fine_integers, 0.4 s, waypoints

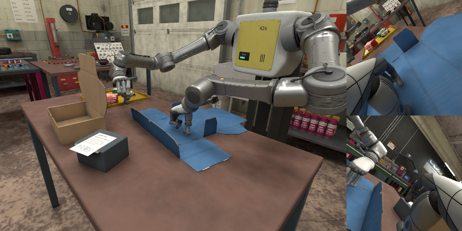R 713 -158 112, 14 60 -79, 17 77 61, 28, tips 15 20 123, 17 81 124, 6 47 80, -11 43 72. L 554 24 5, 1 -5 -100, -1 100 -5, 27, tips 15 -21 120, 17 -81 123, 6 -47 80, -11 -44 72. Base. Camera 989 640 383, -50 -78 -38, -84 54 1
71343,-15822,11168,3097,28843,9905,2761,1467,2028,12260,1683,8129,12361,649,4690,7978,-1071,4347,7195,55419,2437,506,-119,31316,-784,2655,1505,-2114,12003,1661,-8064,12305,648,-4714,8016,-1065,-4388,7154,0,0,0

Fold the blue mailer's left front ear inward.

71727,-15881,9487,3123,28867,9917,2778,1443,2039,12257,1687,8115,12358,648,4659,8045,-1071,4423,7142,55396,2469,-1746,-152,31396,-679,2711,1503,-2465,12331,1461,-8864,12706,649,-4715,8025,-1063,-4388,7163,-2,2,-2
